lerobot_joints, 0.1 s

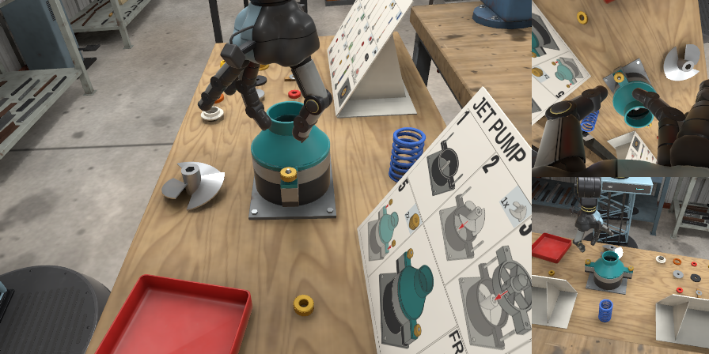R joints 34 46 35 78 -27 65 -133, 822 -175 213, 0 0 -100, -74 67 0, 42, tips 0 -34 176, 30 125 156, 0 31 178, -30 125 156. Torso joints 472. Base. Camera 775 -712 536, 2 78 -62, 99 -10 -9
{"j1.pos": 33.7, "j2.pos": 45.7, "j3.pos": 35.1, "j4.pos": 78.4, "j5.pos": -27.3, "j6.pos": 64.6, "j7.pos": -132.9, "grip.pos": 28, "thumb_x.pos": 0.0, "thumb_y.pos": -34.1, "thumb_z.pos": 175.7, "index_x.pos": 30.3, "index_y.pos": 125.2, "index_z.pos": 156.3, "middle_x.pos": 0.0, "middle_y.pos": 31.2, "middle_z.pos": 178.3, "ring_x.pos": -30.3, "ring_y.pos": 125.2, "ring_z.pos": 156.3, "t1.pos": 471.9, "forward.pos": 0.0, "left.pos": 0.0, "turn_left.pos": 0.0}

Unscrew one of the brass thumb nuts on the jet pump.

{"j1.pos": 33.0, "j2.pos": 45.4, "j3.pos": 33.8, "j4.pos": 78.4, "j5.pos": -26.2, "j6.pos": 64.3, "j7.pos": -128.1, "grip.pos": 28, "thumb_x.pos": 0.0, "thumb_y.pos": -34.2, "thumb_z.pos": 175.9, "index_x.pos": 30.3, "index_y.pos": 124.5, "index_z.pos": 156.6, "middle_x.pos": 0.0, "middle_y.pos": 31.6, "middle_z.pos": 178.6, "ring_x.pos": -30.3, "ring_y.pos": 124.5, "ring_z.pos": 156.6, "t1.pos": 471.9, "forward.pos": -0.1, "left.pos": 0.0, "turn_left.pos": 0.0}
